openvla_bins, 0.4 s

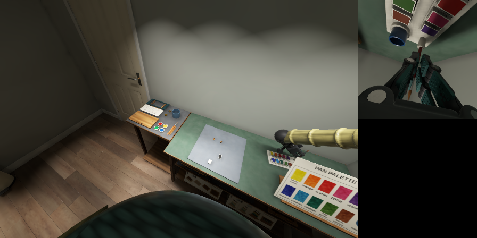R 813 238 811, 75 56 35, 19 -68 70, 7. Camera 825, 0 -72 -69

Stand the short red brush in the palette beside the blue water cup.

128 133 133 128 128 128 0
